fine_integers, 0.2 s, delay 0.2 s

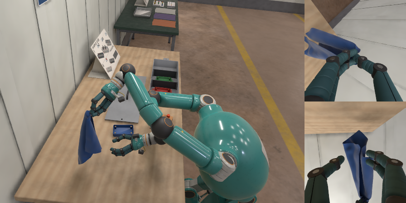R 580 109 173, 95 6 -29, -6 100 0, 50, tips 0 -34 146, 12 33 147, -12 33 147. L 670 134 395, 55 61 -56, 35 44 83, 0, tips 0 2 143, 12 -3 148, -12 -3 146. Base. Camera 440 984 1087, -2 -81 -58, -100 -4 8
58042,10912,17333,-561,18690,478,4960,0,-3400,14574,1151,3278,14689,-1152,3261,14665,67008,13435,39535,8519,23528,12273,0,0,200,14342,1152,-287,14780,-1151,-294,14615,0,0,0

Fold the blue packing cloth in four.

58153,10931,17289,-484,18630,412,4754,0,-3164,14577,1152,3025,14693,-1151,3018,14667,67002,13436,39539,8525,23516,12270,0,0,-2171,12681,1151,2224,13288,-1152,1741,13373,-3,-1,3
